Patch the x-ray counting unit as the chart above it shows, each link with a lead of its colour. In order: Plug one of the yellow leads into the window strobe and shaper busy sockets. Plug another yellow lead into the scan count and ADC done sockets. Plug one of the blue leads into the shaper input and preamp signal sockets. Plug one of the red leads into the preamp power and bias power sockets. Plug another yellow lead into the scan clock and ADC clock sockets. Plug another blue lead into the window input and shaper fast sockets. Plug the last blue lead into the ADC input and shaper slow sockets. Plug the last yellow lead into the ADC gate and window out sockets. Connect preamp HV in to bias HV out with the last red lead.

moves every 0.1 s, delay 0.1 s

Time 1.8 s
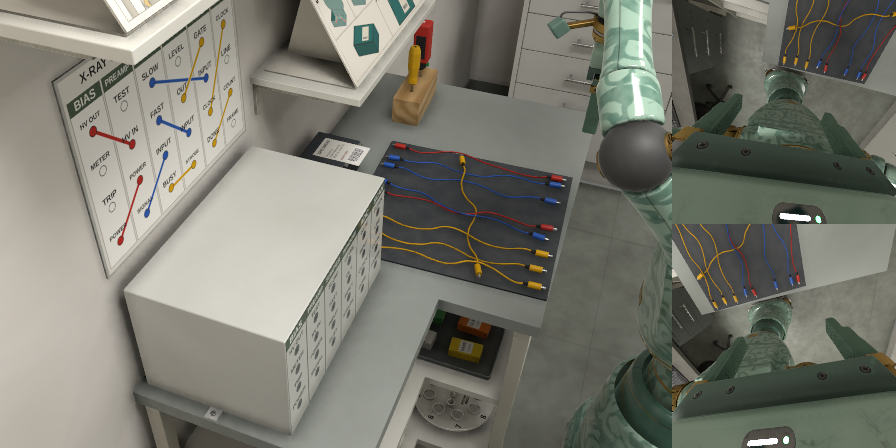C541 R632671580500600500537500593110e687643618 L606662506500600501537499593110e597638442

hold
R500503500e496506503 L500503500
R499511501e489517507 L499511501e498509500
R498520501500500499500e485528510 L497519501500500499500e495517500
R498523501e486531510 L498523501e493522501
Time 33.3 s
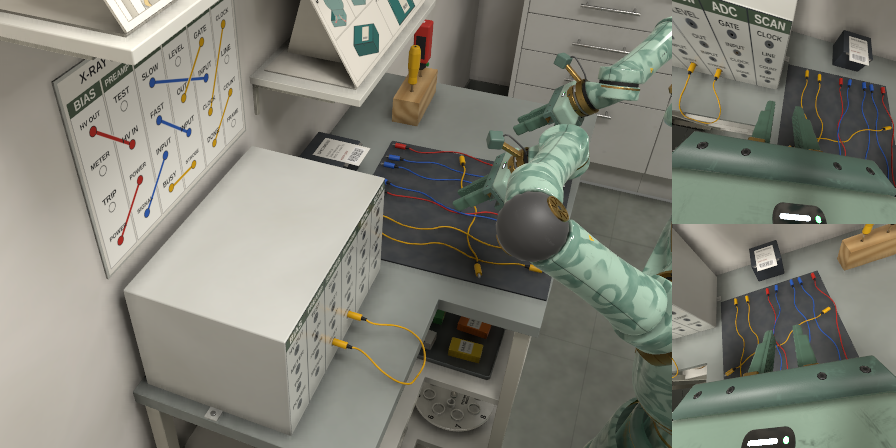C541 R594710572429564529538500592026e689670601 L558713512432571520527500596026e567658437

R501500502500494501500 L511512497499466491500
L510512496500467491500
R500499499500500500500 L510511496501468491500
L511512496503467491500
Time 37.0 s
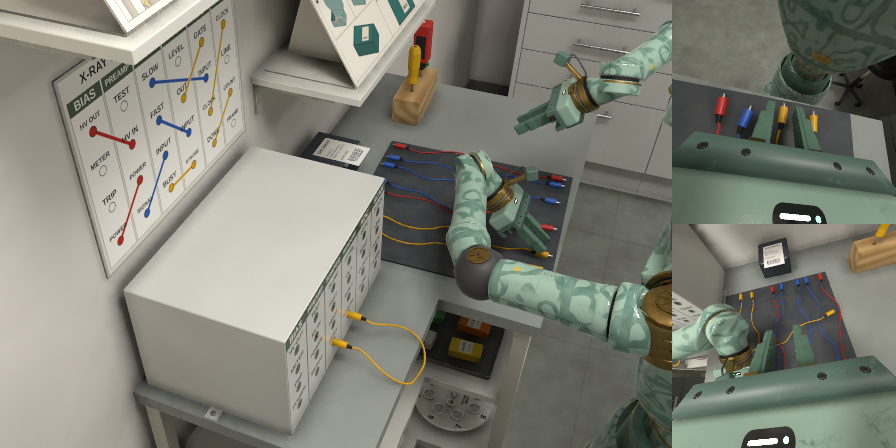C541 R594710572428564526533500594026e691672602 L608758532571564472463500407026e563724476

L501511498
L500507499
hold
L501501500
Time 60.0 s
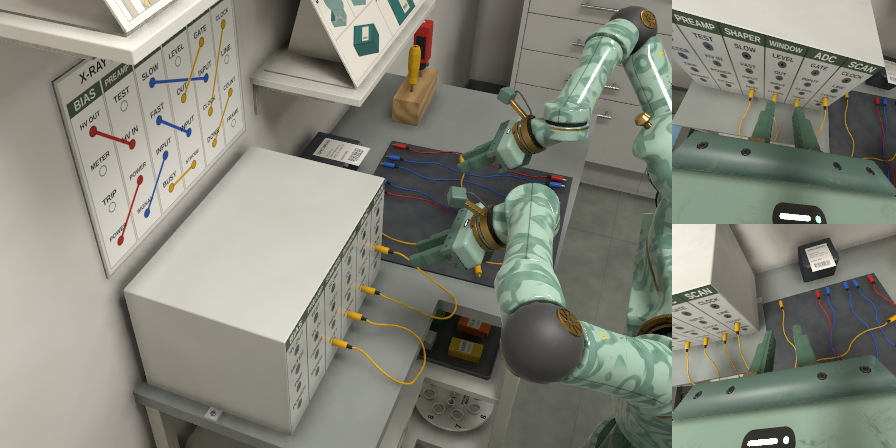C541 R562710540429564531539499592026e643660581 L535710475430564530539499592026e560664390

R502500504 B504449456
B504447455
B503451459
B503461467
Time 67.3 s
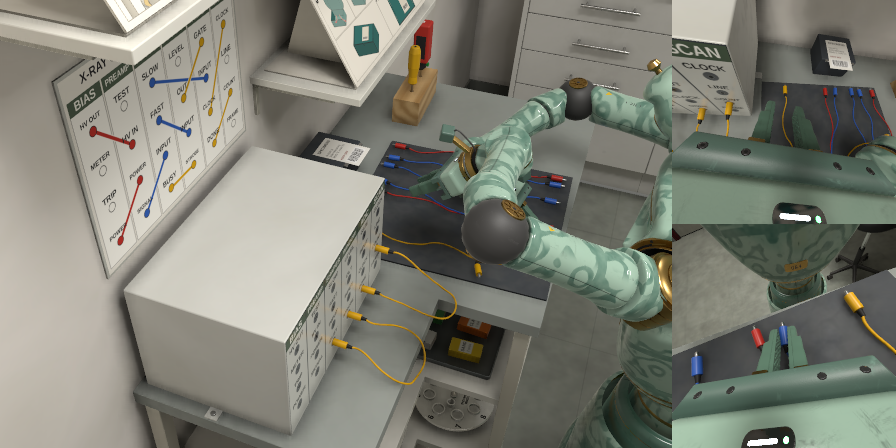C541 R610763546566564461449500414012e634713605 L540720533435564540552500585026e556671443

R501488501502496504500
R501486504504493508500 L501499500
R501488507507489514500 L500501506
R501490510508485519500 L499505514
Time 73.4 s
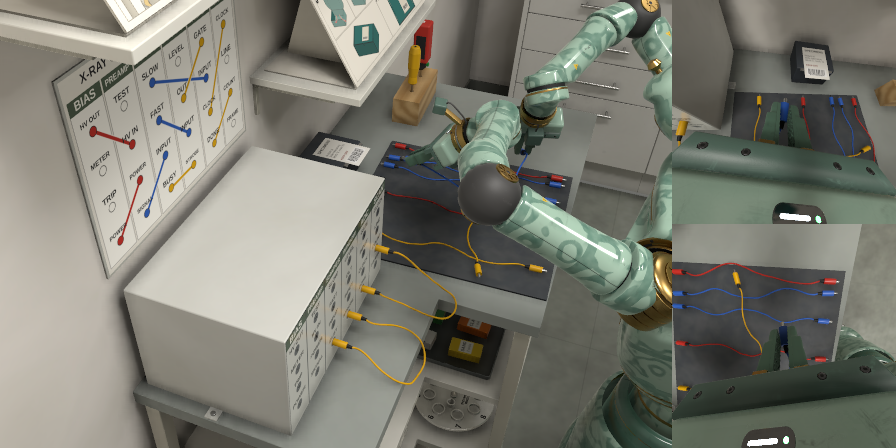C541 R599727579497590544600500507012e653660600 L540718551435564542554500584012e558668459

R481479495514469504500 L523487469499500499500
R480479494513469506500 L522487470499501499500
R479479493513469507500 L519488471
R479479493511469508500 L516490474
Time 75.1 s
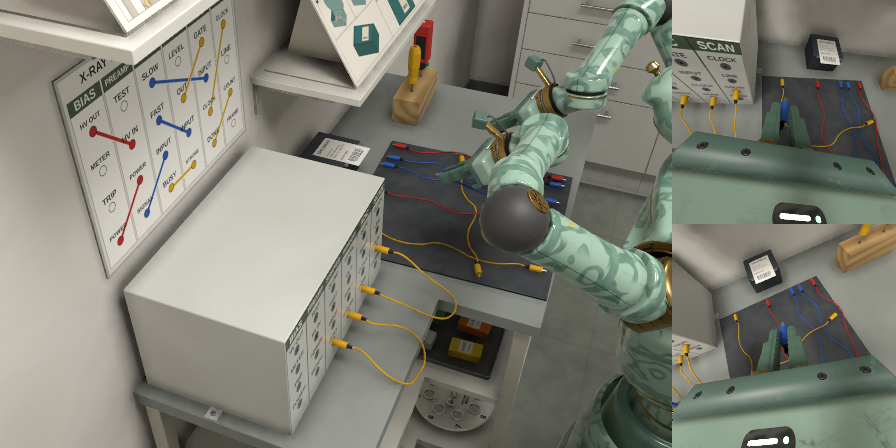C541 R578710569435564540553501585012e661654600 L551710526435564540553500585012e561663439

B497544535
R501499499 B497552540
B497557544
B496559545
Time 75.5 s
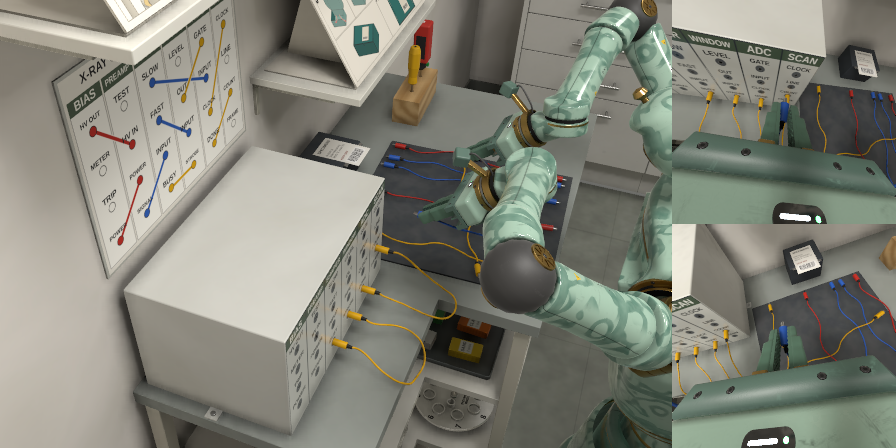C541 R558710536431564533543500590012e635654575 L536710489431564533542500591012e556663403

B496559545
B496557544
B497553541
B497547537
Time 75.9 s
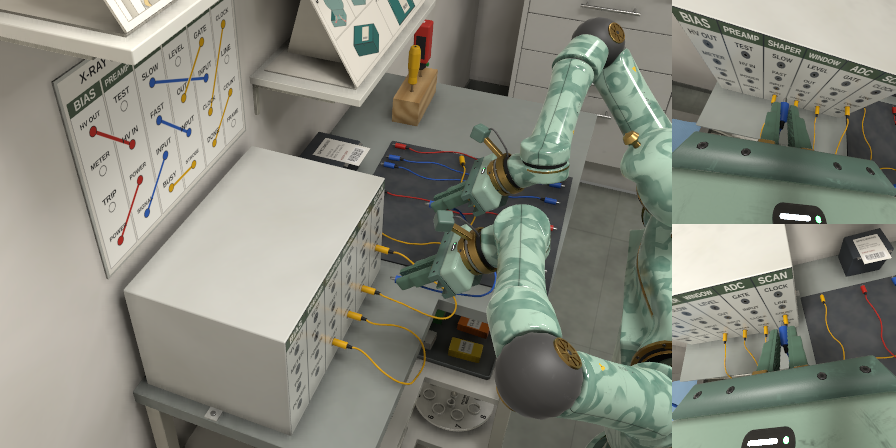C541 R543710503427564525532500595012e618654554 L526710454428564525532500595012e556663375

B498539530
B499530523
B500519514
hold
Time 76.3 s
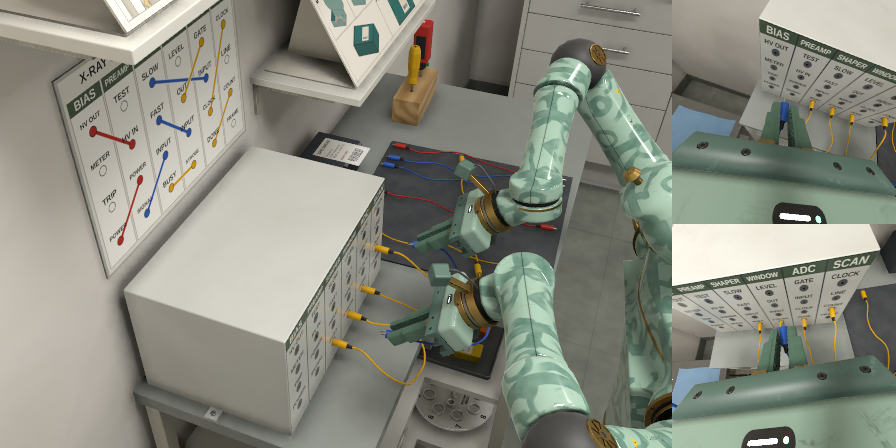C541 R534710477426564519524499597012e602654531 L522710427426564519524499597012e559663347

hold
hold
hold
hold
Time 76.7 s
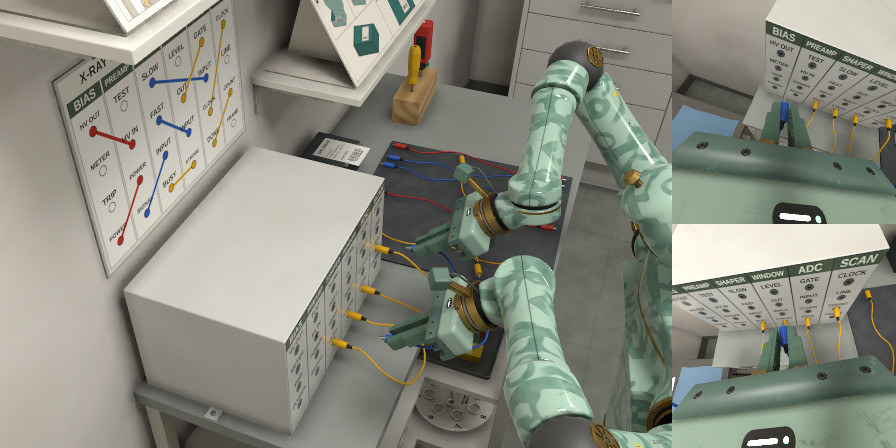C541 R534710477426564519524500597012e602654531 L522710428426564518524500597012e559663347

hold
hold
hold
hold
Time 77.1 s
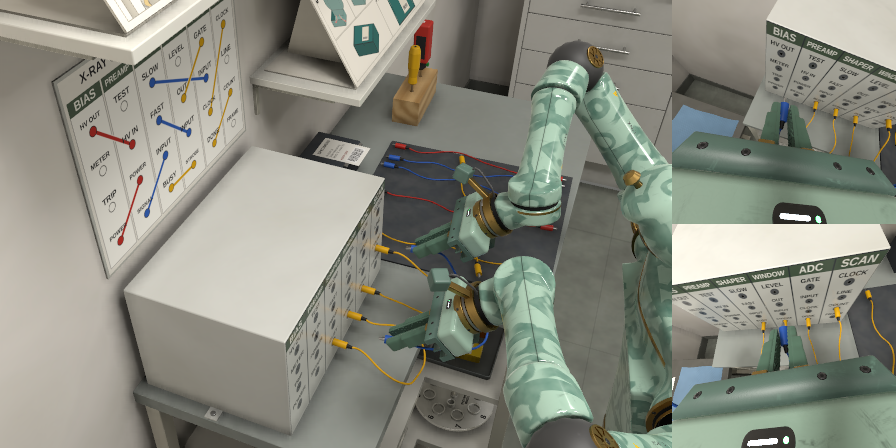C541 R534710477426564519524500597012e602654531 L522710428426564518524500597012e559663347

R498504496500501500500 L497500495500501500500
R495510491 L492500490500502500500
R490519483500503500500 L484500480500504500500
R486527476500504500500 L478500472500506500500
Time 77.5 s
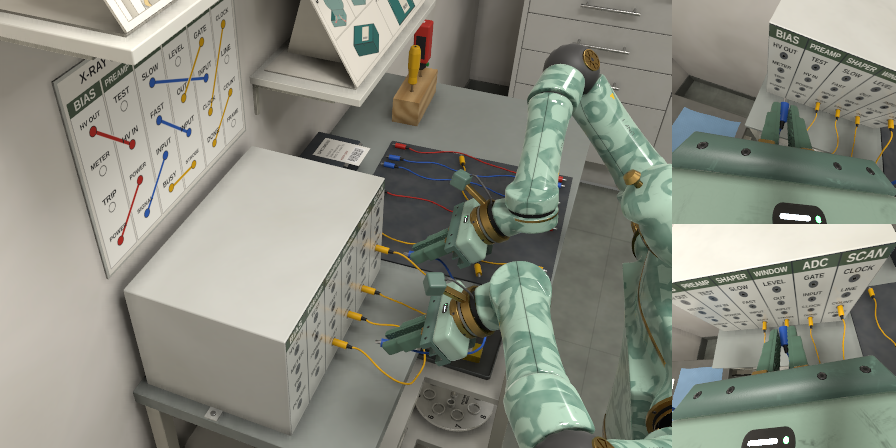C541 R532714474426564520526500596012e597655526 L518710424426564521527500596012e560666341

R482534470500505500500 L476500468500507500500
R480537467500505500500 L476500469500507500500
R479538471500505500500 L482500477500505500500
R479535477500504501500 L489500485
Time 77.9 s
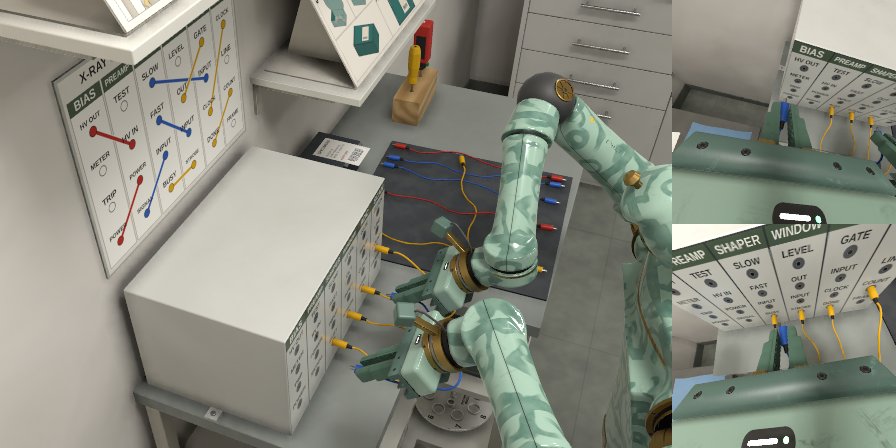C541 R525727463428565526533499594012e587659513 L510710413429565527535500594012e563674329

R478530487499503501500 L495499494500501501500
R477524496 L499499498
R478520504
R481515507500500500500
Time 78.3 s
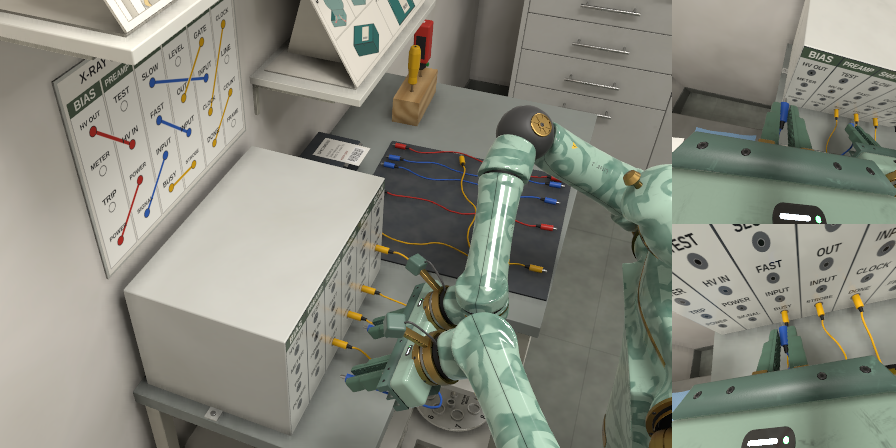C541 R515739458429564528537500593012e578669502 L507710410428564528537500593012e565677325

R486510506
R492506504
R497503502
R499500501
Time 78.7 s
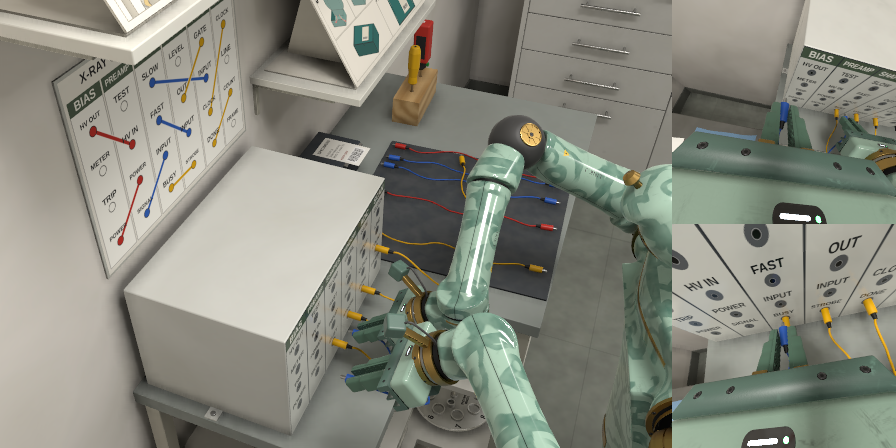C541 R510744461429564528537500593012e575674503 L508710410428564528537500593012e565677325

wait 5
R501499499
hold
hold
hold
R498499501
R496498502
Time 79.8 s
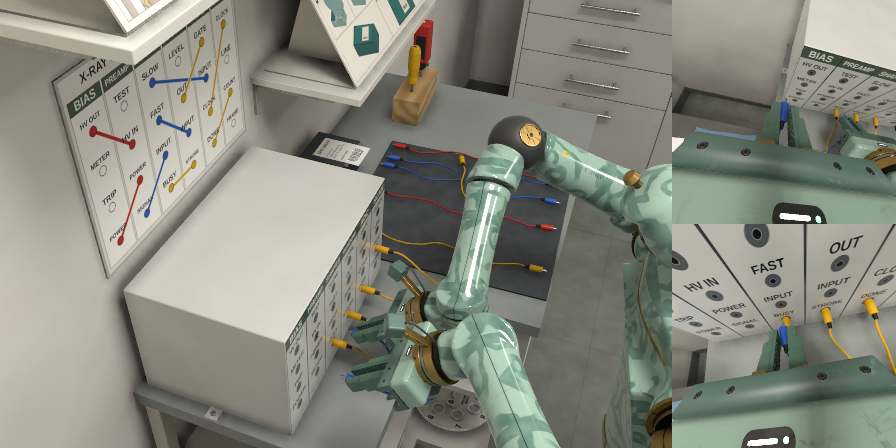C541 R510744460429564528537500593012e575674502 L508710410428564528537500593012e565677325

R493498504500500501500
R491498506
R490498506
R490498505
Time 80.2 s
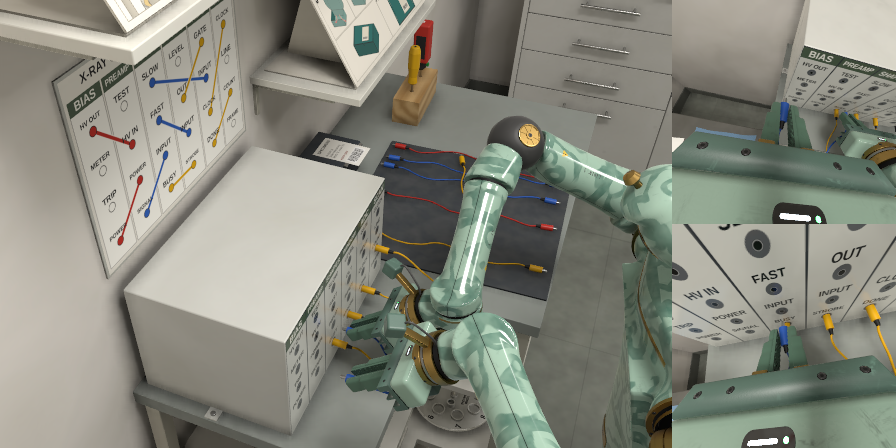C541 R506743462428564528537500593012e575674504 L508710410428564528537500593012e565677325

R491499503
R492499503
R492500503
R491500503
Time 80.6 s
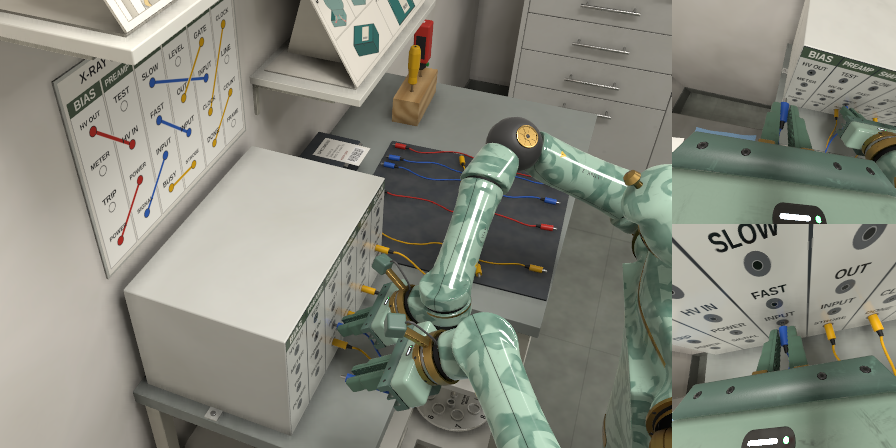C541 R503743464429564529537500593012e574675504 L508710410428564528537500593012e565677325

R491500503
R491500503
hold
hold
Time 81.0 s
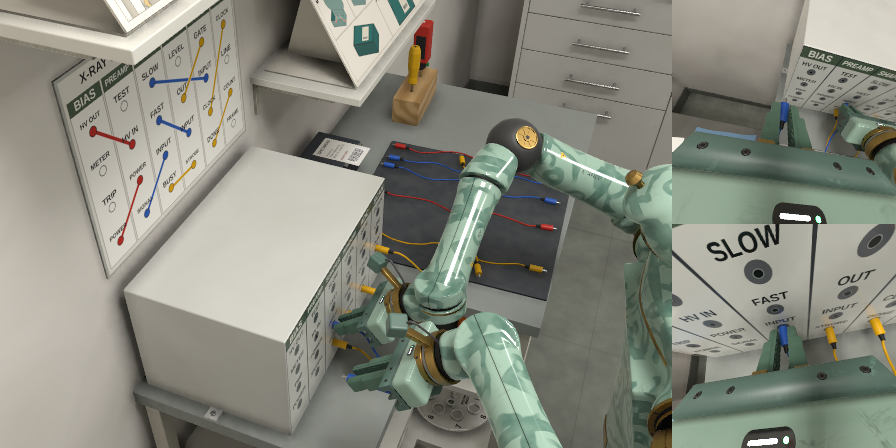C541 R502743464429564529537500593012e574676504 L508710410428564528537500593012e565677325

hold
R498500500 L499500500
R501499499
R502499498
hold
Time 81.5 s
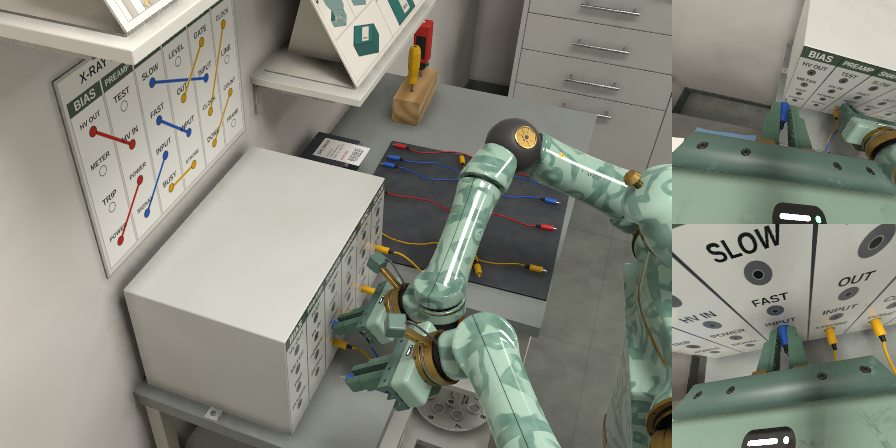C541 R502743464429564529537500593012e574676504 L507711410428564528537500593012e565677325

hold
hold
hold
R502499499500500500514
hold
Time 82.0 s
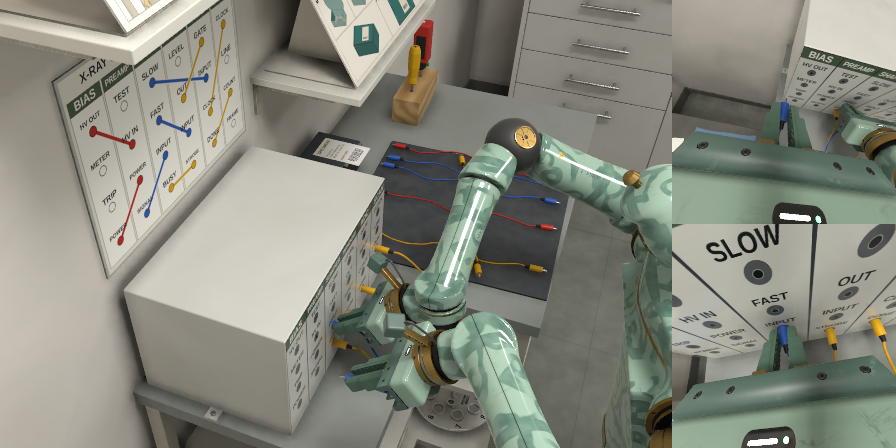C541 R502743464428564529537500593020e574676504 L507710410428564528537500593012e565677325

hold
hold
R502498499
R504496498
R510491496 L502502502
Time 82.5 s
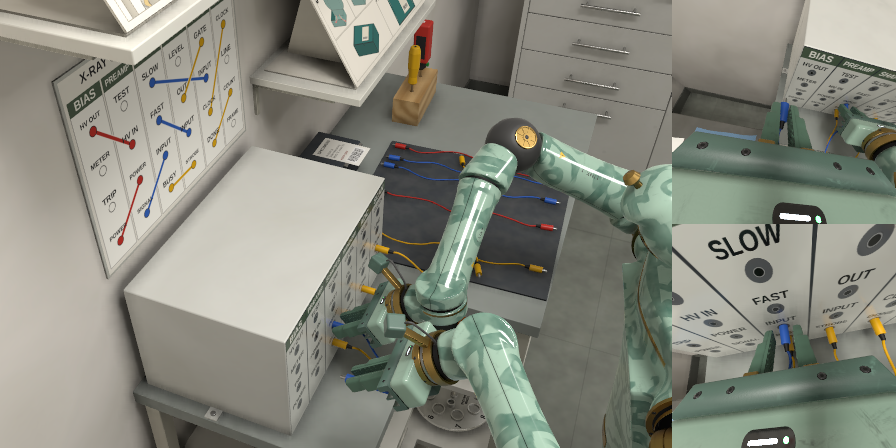C541 R502742464428564529537500593026e575675504 L507710410428564528537500593012e565677325

R516486494e505491503 L502506506
R521482496e508486504 L504514512
R526480500 L506524520
R530479508 L507532528
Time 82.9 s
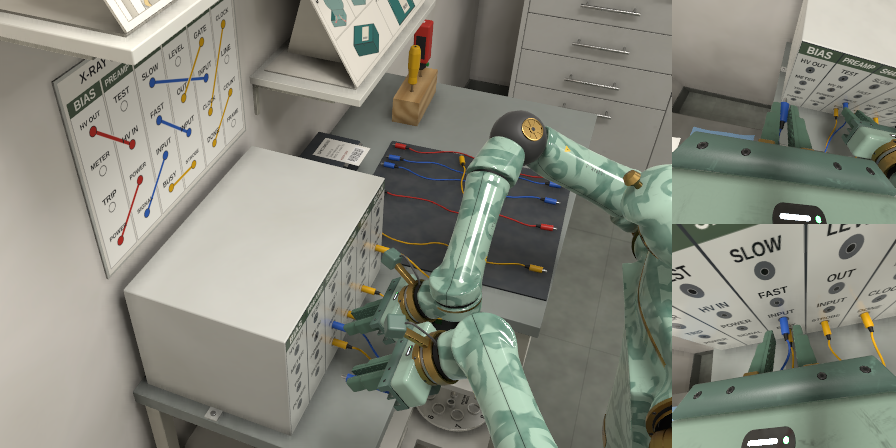C541 R509737462428564528537500593026e578669505 L508715413428564528536500593012e561677329

R534479518 L509539534500501500500
R535480526 L510542537
R537480532 L510544538
R535482533500500499500 L508541535
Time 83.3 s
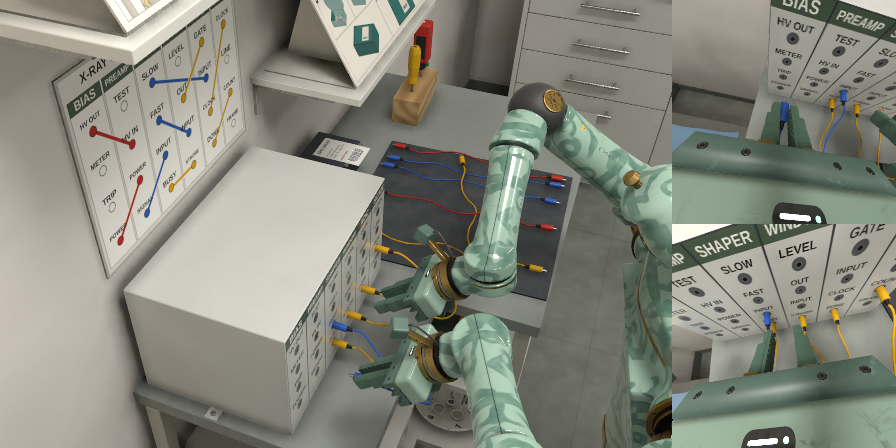C541 R523728470428563528537500593026e588660517 L512731428429564528537500593012e550680345

R531484530 L504538531
R525487524 L497534526
R517491516 L489529520
R509495509 L483523514
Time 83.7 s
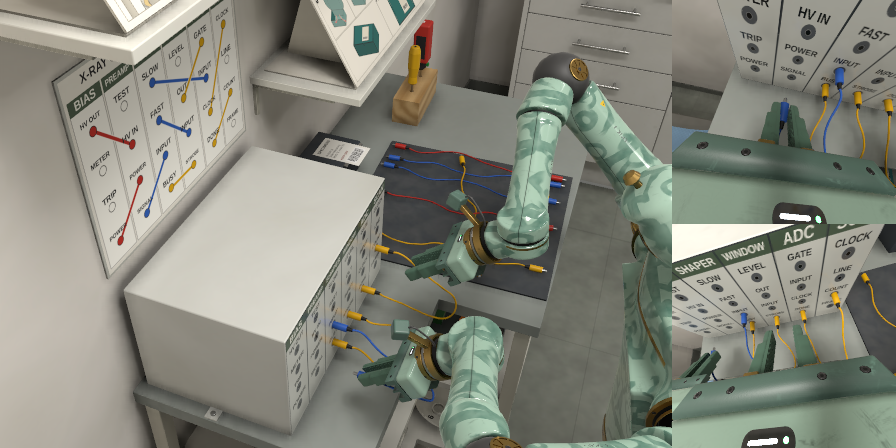C541 R535722481428564528536501593026e598656527 L512747440429564528537500593012e542686359

R504498504 L481517510
L484512506
L489507504
L494503501
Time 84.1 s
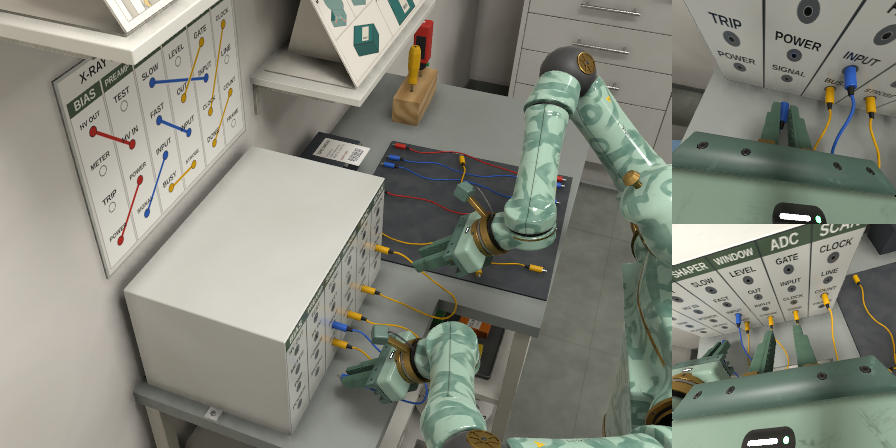C541 R536721482429564528537500593026e599655528 L505753444429564528537500593012e541691362

L498500500
hold
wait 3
L498499500
L496498501
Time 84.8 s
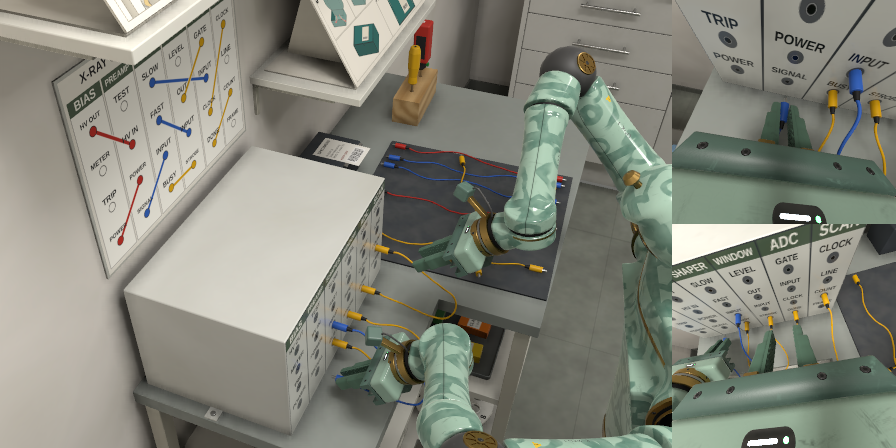C541 R536721482429564528537500593026e599655528 L503755444429564528537500593012e540692362

L493497502
L490497503
L490498503500500501500
L490498503
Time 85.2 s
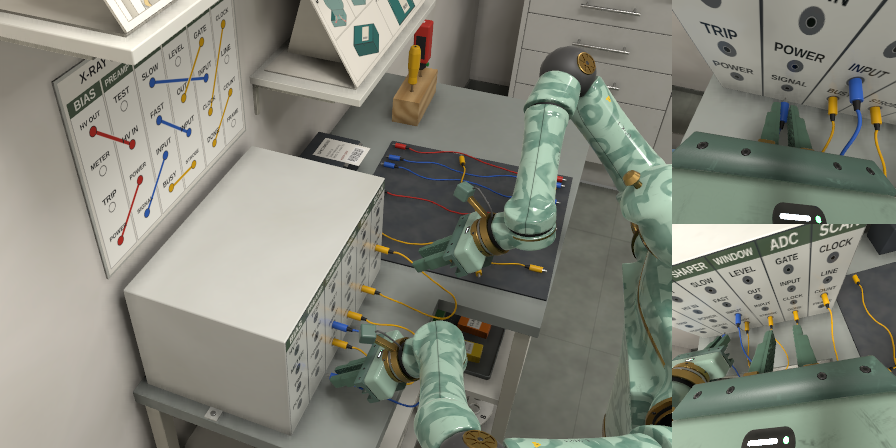C541 R536721482429564528537500593026e599655528 L500754445429564528537500593012e540692363

L492499503
L492499504
L492500503
L491501503
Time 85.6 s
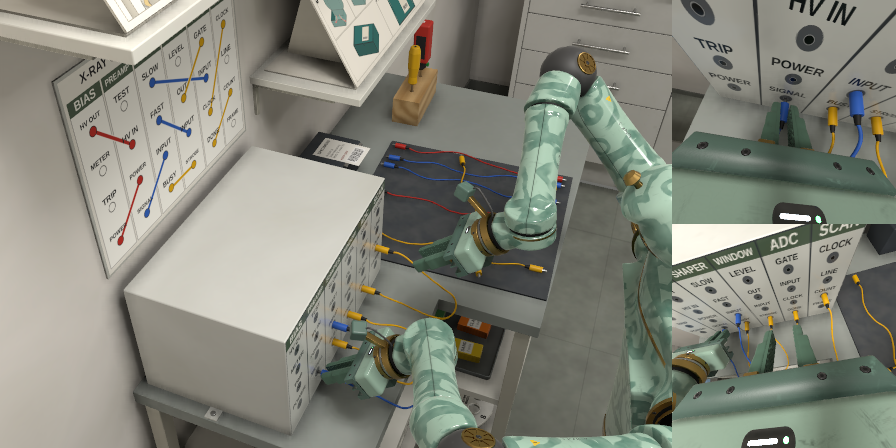C541 R537721482429564528537500593026e599655528 L497754446428564528537500593012e540693364

L492501503
L492501503
hold
hold
